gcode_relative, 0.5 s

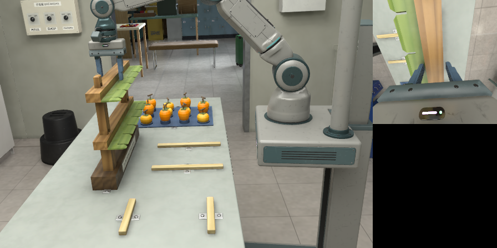R 650 121 298, 0 0 -100, 99 11 0, 55. Base. Camera 211 1263 581, 16 -92 -36, -99 -15 -5

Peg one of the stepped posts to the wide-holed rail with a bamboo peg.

G91 G1 X14.2 Y-16.6 Z32.4 A1.2 B-0.2 C-10.0 S55.3
